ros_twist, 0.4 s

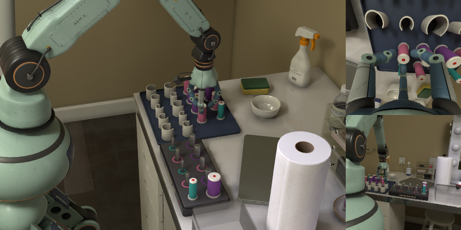R 504 112 67, 0 -1 -100, 40 92 -1, 37, tips 0 -27 147, 23 13 147, -23 14 146. Base. Camera 88 -1325 1101, 17 79 -58, 98 -22 0

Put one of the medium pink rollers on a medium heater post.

twist: {linear: {x: 0.000, y: 0.000, z: -0.019}, angular: {x: 0.00, y: 0.00, z: 0.00}}
gripper: {position: 0.021}
thumb: {thumb_x: 0.000, thumb_y: 0.012, thumb_z: 0.000}
index: {index_x: -0.010, index_y: -0.006, index_z: 0.000}
middle: {middle_x: 0.008, middle_y: -0.004, middle_z: 0.000}
cmd_vel: {linear: {x: 0.000, y: 0.000}, angular: {z: 0.000}}
